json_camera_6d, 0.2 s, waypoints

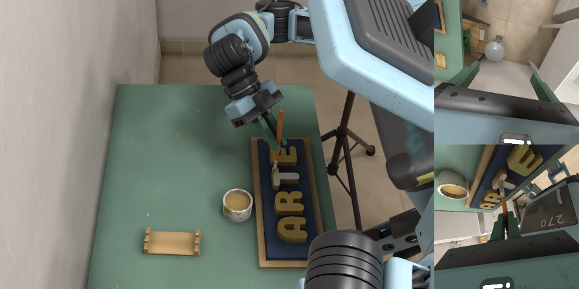R 124 -3 1216, 51 84 17, 70 -52 49, 9. L 111 266 691, -2 68 73, 2 73 -68, 110. Base. Camera 1016, 2 -68 -73
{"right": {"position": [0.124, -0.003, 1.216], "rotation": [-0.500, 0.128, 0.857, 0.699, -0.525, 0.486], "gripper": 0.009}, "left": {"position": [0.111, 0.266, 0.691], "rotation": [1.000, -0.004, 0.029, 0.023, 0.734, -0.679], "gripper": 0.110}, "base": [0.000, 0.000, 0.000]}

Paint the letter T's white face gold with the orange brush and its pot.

{"right": {"position": [0.129, -0.007, 1.219], "rotation": [-0.502, 0.128, 0.856, 0.699, -0.522, 0.488], "gripper": 0.000}, "left": {"position": [0.111, 0.266, 0.692], "rotation": [1.000, -0.004, 0.029, 0.023, 0.734, -0.679], "gripper": 0.110}, "base": [0.000, 0.000, 0.000]}
